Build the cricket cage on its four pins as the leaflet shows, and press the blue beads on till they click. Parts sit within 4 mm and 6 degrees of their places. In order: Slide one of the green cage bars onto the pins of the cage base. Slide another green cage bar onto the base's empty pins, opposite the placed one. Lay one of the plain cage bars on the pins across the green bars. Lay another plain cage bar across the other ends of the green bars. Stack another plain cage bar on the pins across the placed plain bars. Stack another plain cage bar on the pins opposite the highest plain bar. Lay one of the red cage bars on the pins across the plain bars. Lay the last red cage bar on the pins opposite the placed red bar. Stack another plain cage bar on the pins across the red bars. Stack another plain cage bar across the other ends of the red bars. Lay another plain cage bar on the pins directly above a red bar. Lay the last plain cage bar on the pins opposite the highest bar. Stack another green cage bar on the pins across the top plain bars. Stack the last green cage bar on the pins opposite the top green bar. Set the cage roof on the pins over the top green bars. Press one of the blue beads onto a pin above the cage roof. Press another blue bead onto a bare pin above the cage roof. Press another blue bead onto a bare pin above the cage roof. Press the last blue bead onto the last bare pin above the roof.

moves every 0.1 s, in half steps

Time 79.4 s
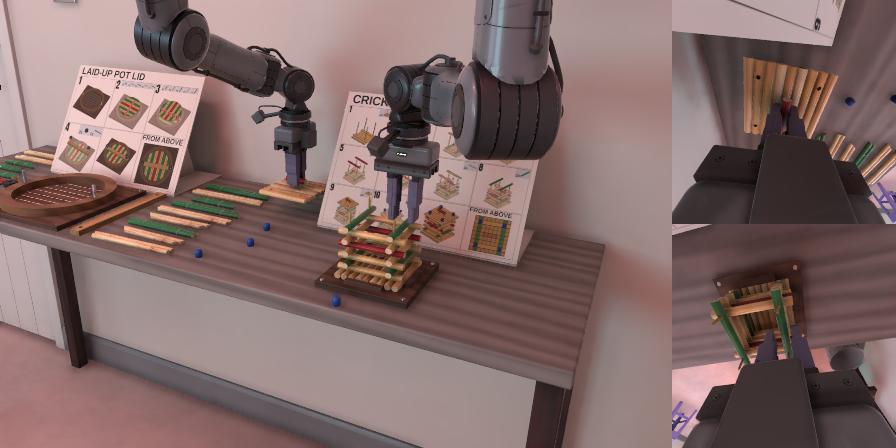C522 R531590494499600500589501455024e545527408 L480602579500600501449501414012e436519512

R487474468 L479424422
R482478455e491494464 L479428413498498501500
R477484447e502492458 L482432411
R475496443e517490453 L498440407499496503500
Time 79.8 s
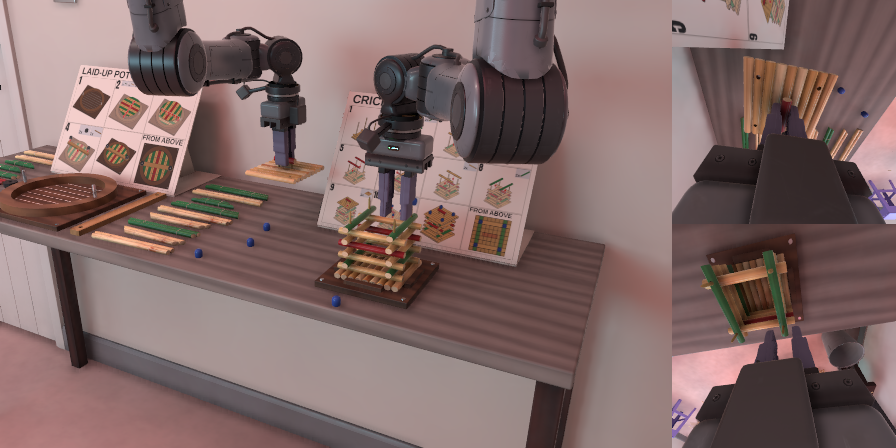C522 R526586484500600500589500455024e543526399 L476586560501600501450501413012e440527488

R475508443e532490459 L522450405
R476518445500502500500 L551466407498498501500
R475526447500502500500 L572482416498498501500
R476530449 L584492421
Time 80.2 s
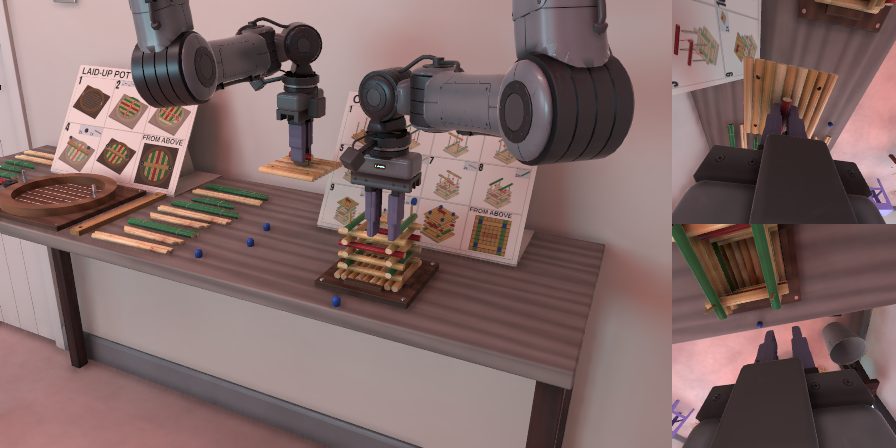C522 R521590473500600500589500455024e554523392 L485580543499600501452500412012e446527470

R478530448 L589498425499498498500
R478528448 L591500426
R476528449 L592500427499498498500
R478526453 L591500428
